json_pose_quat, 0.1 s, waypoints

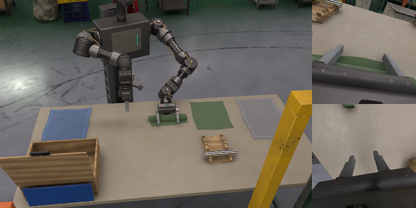R 593 -188 117, 17 -6 -98, 92 -34 18, 51. L 728 25 24, 88 -31 -37, -34 -94 0, 109. Base. Camera 1904 -648 1259, -70 35 -63, 43 90 1
{"right": {"position": [0.593, -0.188, 0.117], "rotation": [0.072, 0.816, 0.571, 0.051], "gripper": 0.051}, "left": {"position": [0.728, 0.025, 0.024], "rotation": [0.097, 0.815, -0.141, 0.554], "gripper": 0.109}, "base": [0.000, 0.000, 0.000]}

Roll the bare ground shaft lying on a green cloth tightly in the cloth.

{"right": {"position": [0.594, -0.188, 0.117], "rotation": [0.067, 0.816, 0.572, 0.048]}, "left": {"position": [0.731, 0.024, 0.022], "rotation": [0.094, 0.816, -0.143, 0.552]}}
